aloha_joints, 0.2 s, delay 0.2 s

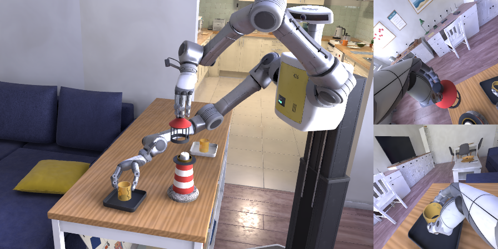R joints 44 13 -24 45 -135 25 -135, 825 -1 66, 24 71 -66, 95 -32 -1, 48, tips 13 17 134, 25 80 136, 7 81 135, -12 75 131. L joints 131 31 -119 105 110 -82 149, 620 77 402, 0 0 -100, -35 -94 0, 23, tips 15 -30 134, 25 -70 135, 6 -69 135, -11 -65 131. Torso joints 850. Base. Camera 935 1277 829, -26 -90 -36, -97 26 4
[2.289, 0.543, -2.079, 1.828, 1.922, -1.426, 2.600, 0.22, 0.015, -0.030, 0.134, 0.025, -0.070, 0.135, 0.006, -0.069, 0.135, -0.011, -0.065, 0.131, 0.776, 0.220, -0.426, 0.780, -2.363, 0.434, -2.357, 0.46, 0.013, 0.017, 0.134, 0.025, 0.080, 0.136, 0.007, 0.081, 0.135, -0.012, 0.075, 0.131, 0.850, 0.000, 0.000, 0.000]

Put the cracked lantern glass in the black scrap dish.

[2.288, 0.542, -2.078, 1.827, 1.922, -1.426, 2.599, 0.08, 0.012, -0.049, 0.128, 0.023, -0.059, 0.132, 0.006, -0.063, 0.133, -0.011, -0.065, 0.131, 0.794, 0.226, -0.498, 0.714, -2.286, 0.367, -2.374, 0.32, 0.014, 0.035, 0.131, 0.024, 0.069, 0.134, 0.007, 0.074, 0.134, -0.012, 0.073, 0.131, 0.851, 0.000, 0.000, 0.000]
